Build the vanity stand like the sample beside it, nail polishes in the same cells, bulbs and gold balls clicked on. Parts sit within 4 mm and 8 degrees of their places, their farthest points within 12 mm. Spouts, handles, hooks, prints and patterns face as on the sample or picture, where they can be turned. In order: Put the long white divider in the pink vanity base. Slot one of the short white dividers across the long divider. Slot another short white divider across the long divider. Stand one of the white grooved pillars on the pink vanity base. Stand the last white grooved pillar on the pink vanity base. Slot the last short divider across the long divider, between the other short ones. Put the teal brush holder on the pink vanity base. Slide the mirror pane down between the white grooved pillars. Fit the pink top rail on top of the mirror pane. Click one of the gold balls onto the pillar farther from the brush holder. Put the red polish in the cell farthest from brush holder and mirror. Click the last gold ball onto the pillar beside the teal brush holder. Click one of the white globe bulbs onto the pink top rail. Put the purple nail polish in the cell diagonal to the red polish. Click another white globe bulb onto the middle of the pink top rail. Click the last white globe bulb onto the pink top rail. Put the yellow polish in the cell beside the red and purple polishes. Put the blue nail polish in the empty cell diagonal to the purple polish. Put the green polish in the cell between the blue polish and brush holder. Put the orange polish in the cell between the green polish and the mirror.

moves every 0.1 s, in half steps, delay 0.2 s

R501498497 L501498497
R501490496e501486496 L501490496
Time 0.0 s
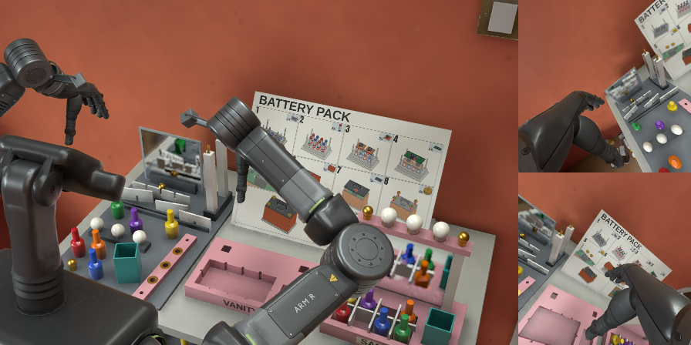C536 R495694508500600500544500590096t515488623i521606624m504606625r487607622l472604602e535678434 L405686548500600500456500410096t515512623i521394624m504394625r487393622l472396602e335684500

R500474494502500499500e500458487 L500474494502500499500e513496502
R500454494e497432480 L499452492e520486502
R500442494e493422479 L500442494e526476502
R501444496e492428482 L501442496e523468500
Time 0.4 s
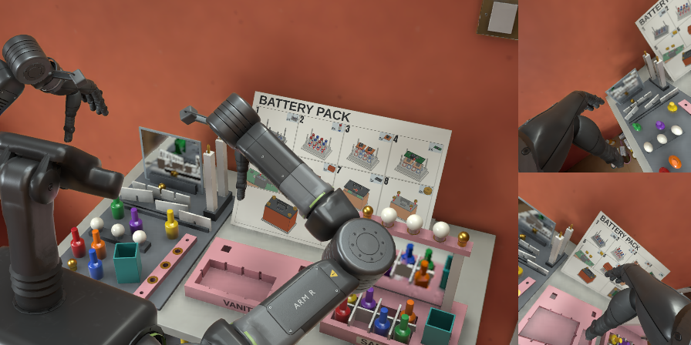C536 R495690508500600500544499590096t515488623i521606624m504606625r487607622l472604602e535674433 L405683547501600500456501410096t515512623i521394624m504394625r487393622l472396602e336683501

R501454497e491442486 L502456499e518470498
R502462499e492450488 L502462499e513472495
R502462499e492448488 L502462499e513470495
R502462499e492448488 L502462499e513472495
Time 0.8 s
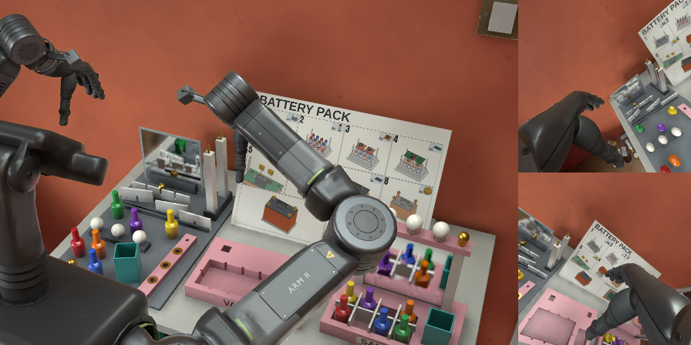C536 R495680507500600501544499590096t515488623i521606624m504606625r487607622l472604602e534660429 L405673547501600501456501410096t515512623i521394624m504394625r487393622l472396602e340677500

R501468497e494452489 L502466499e515476495
R502478499e494458489 L502476499e513482494
R502492499498500501500e498476494 L502492499498500501500e509494497
R502500499e499492498 Le506502500
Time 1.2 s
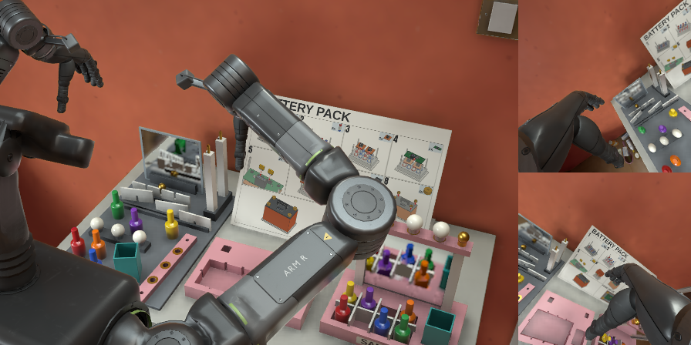C536 R495674508500600500544499590096t515488623i521606624m504606625r487607622l472604602e533649426 L405666547501600501456501410096t515512623i521394624m504394625r487393622l472396602e343672499

hold
hold
R501494496
hold
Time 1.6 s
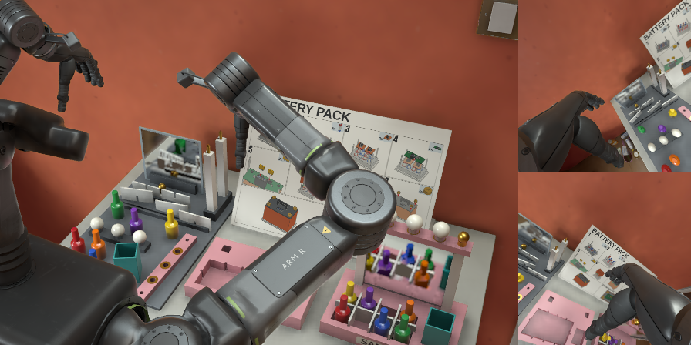C536 R495673508500600499544501590096t515488623i521606624m504606625r487607622l472604602e532646426 L405666548500600499456500410096t515512623i521394624m504394625r487393622l472396602e344671499

B500500493
B501501477
B502502459
B502502446
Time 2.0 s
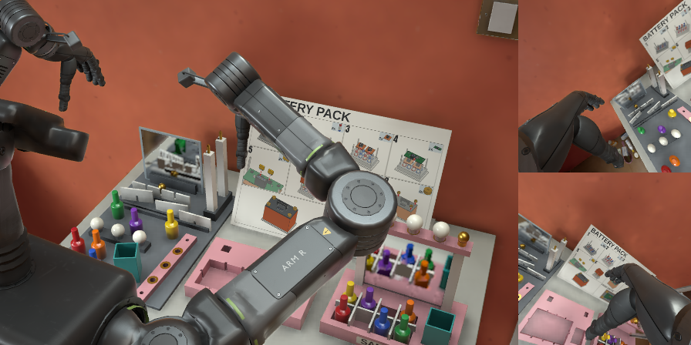C536 R497673507500600500545500589096t515488623i521606624m504606625r487607622l472604602e533646425 L407666548500600500455500411096t515512623i521394624m504394625r487393622l472396602e345671499

B502502439
B502502439
B502502444
B502502456
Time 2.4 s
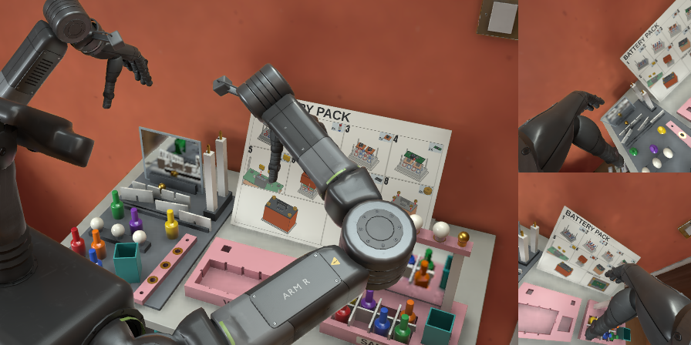C536 R515673494500600499559500580096t515488623i521606624m504606625r487607622l472604602e536646409 L433666549500600499440500420096t515512623i521394624m504394625r487393622l472396602e362671510

B501502473
hold
hold
hold
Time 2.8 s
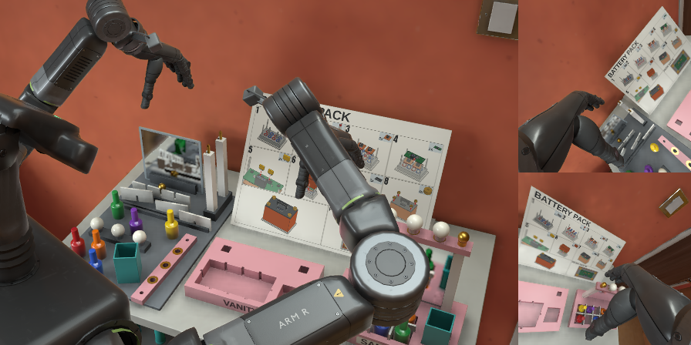C536 R526673483500600500568500573096t515488623i521606624m504606625r487607622l472604602e537646394 L451666547500600500432500427096t515512623i521394624m504394625r487393622l472396602e378671518

hold
hold
hold
hold
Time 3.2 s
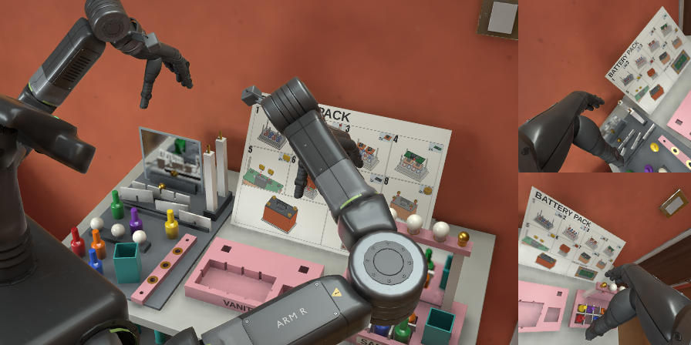C536 R525673483500600500568500573096t515488623i521606624m504606625r487607622l472604602e537646394 L450666547500600500432500427096t515512623i521394624m504394625r487393622l472396602e378671518

hold
E512505
E534514
E556523
E562526
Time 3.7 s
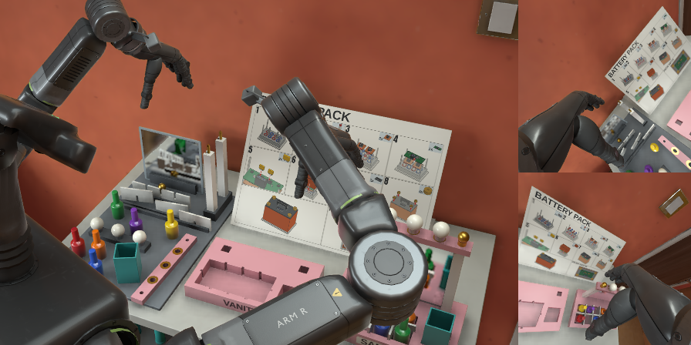C536 R525673483500600499568500573096t515488623i521606624m504606625r487607622l472604602e537646394 L450666547500600500432500427096t515512623i521394624m504394625r487393622l472396602e378671518

E547519
hold
hold
hold
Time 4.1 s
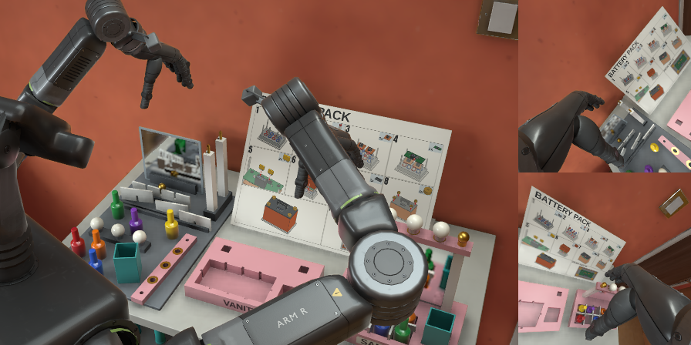C536 R525673483500600499568500573096t515488623i521606624m504606625r487607622l472604602e537646394 L450666547500600500432500427096t515512623i521394624m504394625r487393622l472396602e378671518

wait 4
Lr500501500
Li501500500m501500500r500518501l500505503
Li502500500r500547490l503533506
Li502500500m502500500r502562461l507560489
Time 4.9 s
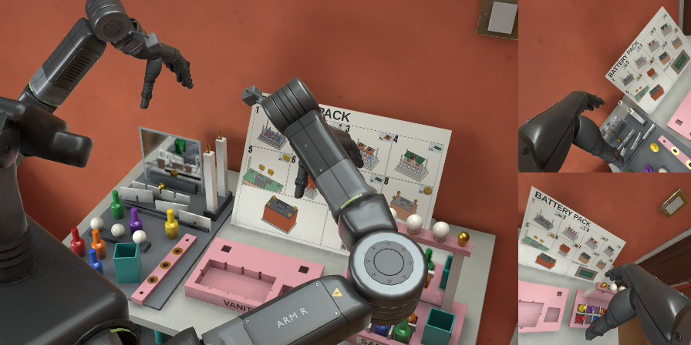C536 R525673483500600500568500573096t515488623i521606624m504606625r487607622l472604602e537646394 L450666547500600500432500427096t515512623i521394624m504394625r488394622l472396602e378671518

Lr503543450l507557460
Lr502517458l502529455
Lr501502481l501505470
Ll501499491
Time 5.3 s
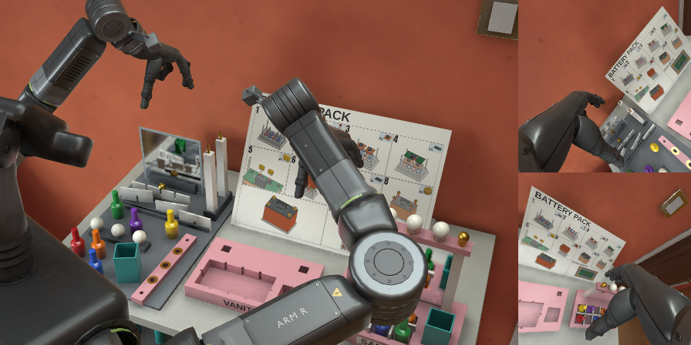C536 R525673483500600500568500573096t515488623i521606624m504606625r487607622l472604602e537646394 L450666547500600500432500427096t515512623i523394624m506394625r490459578l478462579e378671518

R502498495 Lr500500498l501500498
R515498476500504500500 L499500498l501500498
R530498453500508500500 L499504498500498500500t500498501i501505501m500502500r500500499l500499498
R546498428500510500500 L499512498502496499500t500493501i501511501m500508500
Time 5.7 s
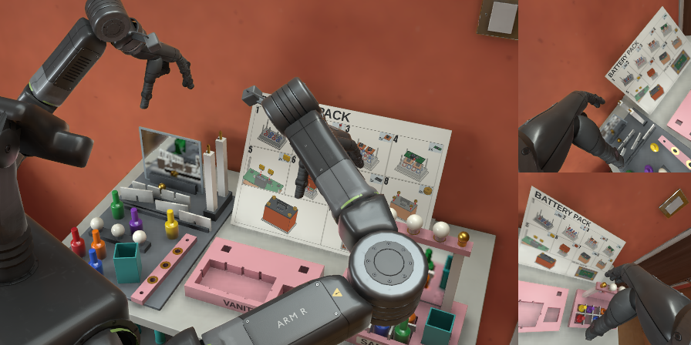C536 R525673483500600499568500573096t515488623i521606624m504606625r487607622l472604602e537646393 L450666547500600500432500427096t515512623i523394624m506394625r490460567l479462562e378671518

R556498409500512500500 L497518499502496499500t500489501i500514501m500512500
R557498399500512500500 L496530501502496499500t500487501i500512500m500512500
R554498395500514500500 L497538503500494500500t500488500i500511500m500512500
R547498396500514500500 L498544505500494500500t500488500i500511500m500512500
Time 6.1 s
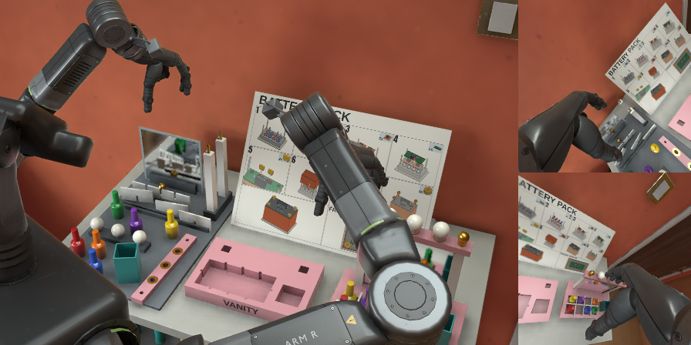C536 R535673468500600500574500568096t515488623i521606624m504606625r487607622l472604602e541647382 L450669548501600500433500425082t515503624i524408626m506404625r490460566l479461560e376673518

R544498393500514500500 L496546506t500488500i500511500m500512500
R537498391498514501500 L494548506502496499500t500488500i500512500m500512500
R531498391498514501500 L492548507502494499500t500489500i500512500m500512500
R523498405500512500500 L493548509502494499500t500491500i500512500m500512500
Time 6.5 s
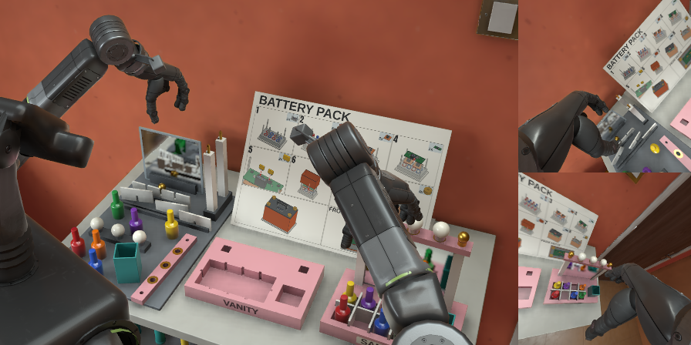C536 R545673447500600500580500560096t515488623i521606624m504606625r487607622l472604602e544650361 L449679549500600500436501423053t515488625i524422626m506419625r490460566l479461560e373677517

R516498422500510500500 L493548511t500491500i500506500m500511500
R509498454 L493548511501496497500t500490500i500505500m500505500
R502498482498504501500 L494548513501494497500t500496500i500502500m500504500
L492546513502494499500t500496500
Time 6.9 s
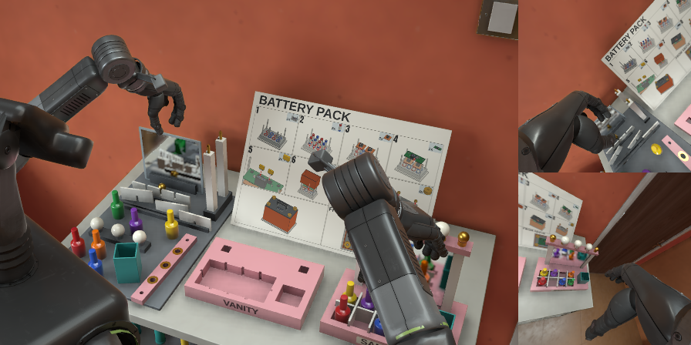C536 R549673430500600500584500554096t515488623i521606624m504606625r487607622l472604602e543652344 L448687551501600501438502421030t515478625i524434626m506432625r490460566l479461560e369682515

L490546514500494500500t500496499i500503499m500504499r500500499l500500499
L489546517500494500500t500498500i500500499m500501500r500500499
L489546517502494499500r499500500
L489544517502494499500i500499500r500500501
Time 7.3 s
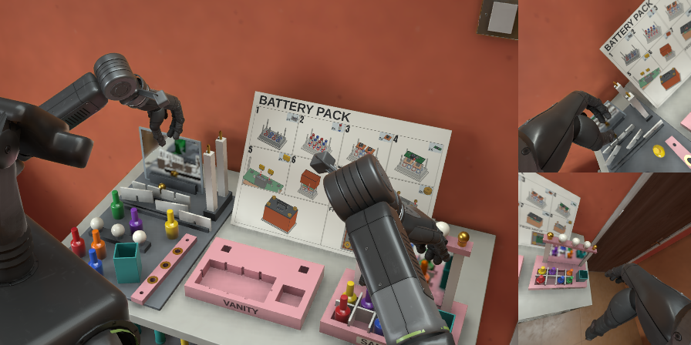C536 R549673428500600499585500553096t515488623i521606624m504606625r487607622l472604602e543653342 L447699554501600502442502418018t515470624i524437625m506437625r490460566l479461559e365686513

L490542519502492499500
L488542519502492499500
L489544521502492499500
L489542521502492499500
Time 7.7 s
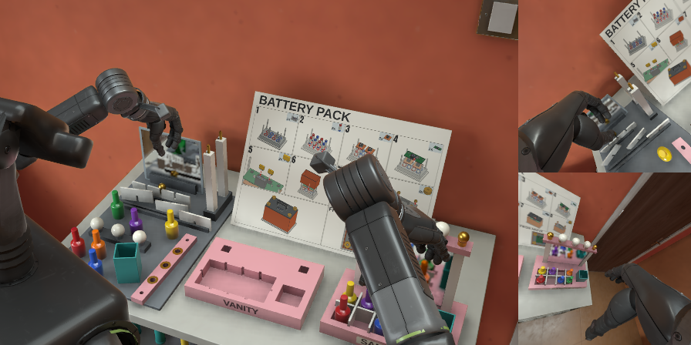C536 R549673428500600499585500553096t515488623i521606624m504606625r487607622l472604602e543653342 L445708558502600503446503416019t515471625i524436625m506436625r490460566l479461559e362689511

L489542521502492499500l500500501
L487544517502492499500
L489544517501492497500e489508493
L491546516502492499500
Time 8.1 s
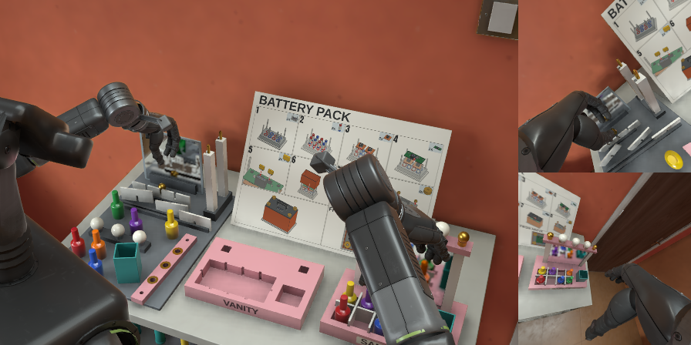C536 R549673428500600499585500553096t515488623i521606624m504606625r487607622l472604602e543653342 L443717563502600504451504413019t515471625i524436625m506436625r490460566l478461560e360692510

L490546514504492499500
L493548511502492499500
L495546508502494499500
L496546506502494499500
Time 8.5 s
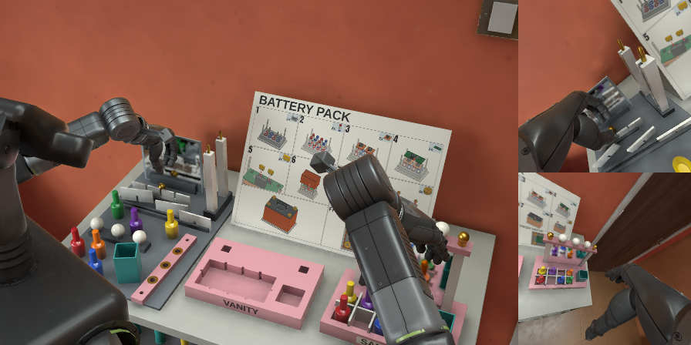C536 R549673428500600499585500553096t515488623i521606624m504606625r487607622l472604602e543653342 L441727566502600505456506410019t515471625i524436625m506436625r490460567l478461560e359695508

L495544504502494499500
L497538503
L498530501502498499500
L498522501
